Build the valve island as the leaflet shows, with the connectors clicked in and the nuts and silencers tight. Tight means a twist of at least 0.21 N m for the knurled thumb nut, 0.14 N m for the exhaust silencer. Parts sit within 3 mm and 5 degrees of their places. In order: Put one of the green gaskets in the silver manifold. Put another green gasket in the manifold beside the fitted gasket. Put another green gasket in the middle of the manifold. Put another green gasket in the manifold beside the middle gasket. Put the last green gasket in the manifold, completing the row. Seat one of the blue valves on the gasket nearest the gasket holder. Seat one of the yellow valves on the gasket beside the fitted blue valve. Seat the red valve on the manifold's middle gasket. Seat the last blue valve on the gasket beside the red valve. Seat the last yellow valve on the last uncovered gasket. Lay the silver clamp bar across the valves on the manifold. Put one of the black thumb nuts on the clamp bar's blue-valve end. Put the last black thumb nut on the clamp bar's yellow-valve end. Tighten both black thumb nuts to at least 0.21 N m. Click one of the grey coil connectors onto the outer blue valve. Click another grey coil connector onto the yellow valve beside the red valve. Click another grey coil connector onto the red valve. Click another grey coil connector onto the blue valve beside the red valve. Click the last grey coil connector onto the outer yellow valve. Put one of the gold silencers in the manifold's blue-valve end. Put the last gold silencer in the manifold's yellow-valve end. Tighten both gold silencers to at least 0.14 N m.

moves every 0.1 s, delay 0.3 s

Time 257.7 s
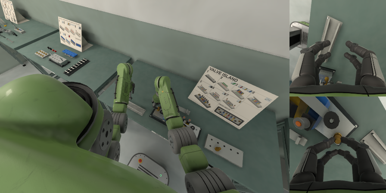C555 R525673355500600500400500491011t518487646i518514647m482505644r482494644e538614278 L470667376500600500518500598038t518527647i518473647m482473647r482527647e466621300

R504500496500522500500
R502500497500509500500
hold
hold
R501498498t500510496i500485494m500491496r500509496
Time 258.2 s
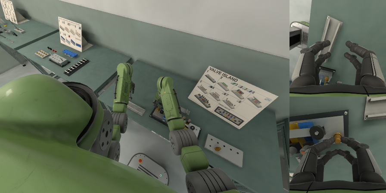C555 R528673354500600500420500559011t518487646i518514647m482505644r482494644e540616278 L470667376500600500518500598038t518527647i518473647m482473647r482527647e465621301

Rt500503499i500495499m500497499r500503499
Rt500499500i500500499m500501500r500499500
R500498499t500498500i500501500m500501500r500499500
R500498499t500498500m500502500r500498500
Rt500497500i500501500m500502500r500498500
Rt500495500i500504499m500508500r500493500
Ri500505499m500509501r500491501
